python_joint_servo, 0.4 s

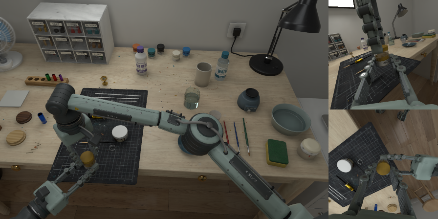R joints 105 2 -88 45 -81 102 -138, 669 8 120, 0 0 -100, -4 100 0, 40. L joints 61 40 -65 78 157 -47 91, 666 15 69, 18 -98 0, -98 -18 0, 37. Torso joints 200. Camera 234 84 755, 49 -45 -75, -67 -74 1
right.servo_j([1.832, 0.043, -1.537, 0.791, -1.411, 1.781, -2.408])
right.gripper.move(0.040)
left.servo_j([1.069, 0.696, -1.130, 1.359, 2.738, -0.819, 1.592])
left.gripper.move(0.037)
torso.move(0.200)

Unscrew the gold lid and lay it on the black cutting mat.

right.servo_j([1.834, 0.036, -1.527, 0.776, -1.417, 1.793, -2.670])
right.gripper.move(0.001)
left.gripper.move(0.000)
